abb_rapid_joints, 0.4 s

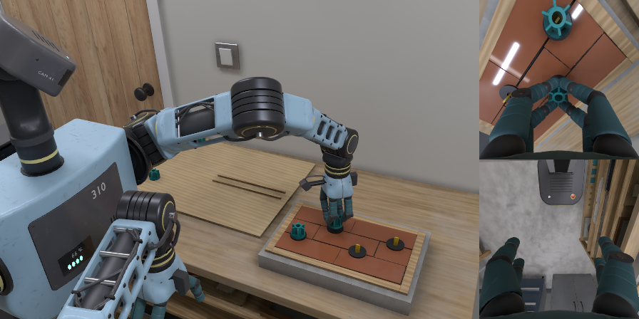R joints 91 23 -80 128 98 -98 15, 284 -21 212, 0 0 -100, 0 100 0, 112, tips 19 -66 131, 19 66 131, -19 66 131, -19 -66 131. L joints 117 -1 128 98 -118 -53 -129, 401 495 89, -1 0 -100, -62 79 1, 0, tips 19 6 130, 19 -6 131, -19 -9 129, -19 6 129. Torso joints 748. Base. Camera 676 -407 832, -44 73 -52, 88 47 -7
T_ROB_R: MoveAbsJ [91.4,23.4,-79.6,127.8,97.8,-97.9,15.1], vmax, fine, tool0;
T_ROB_R: g_MoveTo 111.7;
T_ROB_R: Set_thumb [18.6,-65.8,131.2];
T_ROB_R: Set_index [18.6,65.7,131.2];
T_ROB_R: Set_middle [-18.6,65.7,131.2];
T_ROB_R: Set_ring [-18.6,-65.7,131.2];
T_ROB_L: MoveAbsJ [116.7,-0.9,128.2,97.7,-118.2,-52.8,-129.5], vmax, fine, tool0;
T_ROB_L: g_MoveTo 0.0;
T_ROB_L: Set_thumb [19.0,5.9,129.7];
T_ROB_L: Set_index [18.6,-6.4,130.6];
T_ROB_L: Set_middle [-18.6,-9.3,128.8];
T_ROB_L: Set_ring [-18.6,6.3,129.3];
Set_torso [747.7];
Set_base [0.0,0.0,0.0];

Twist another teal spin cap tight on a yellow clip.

T_ROB_R: MoveAbsJ [91.4,23.3,-79.5,127.8,97.9,-97.9,15.1], vmax, fine, tool0;
T_ROB_L: MoveAbsJ [119.7,1.5,131.2,97.6,-123.2,-49.8,-154.2], vmax, fine, tool0;
T_ROB_L: g_MoveTo 3.0;
T_ROB_L: Set_thumb [19.1,10.4,129.9];
T_ROB_L: Set_index [18.6,-10.9,130.9];
T_ROB_L: Set_middle [-18.6,-13.5,128.9];
T_ROB_L: Set_ring [-18.6,10.9,129.5];
Set_base [0.1,0.0,0.0];
